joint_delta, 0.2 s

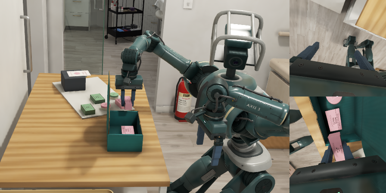R joints 122 26 -103 93 -61 91 -21, 440 -84 979, -1 -1 -100, 100 -8 0, 29. L joints 23 116 4 117 125 -103 26, 281 394 1032, 0 0 -100, 0 -100 0, 110. Torso joints 252. Base. Camera 749 1290 1639, -25 -88 -40, -97 23 8

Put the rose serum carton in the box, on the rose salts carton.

R488434508458502486544498 L500500500500501500500500 B500500500
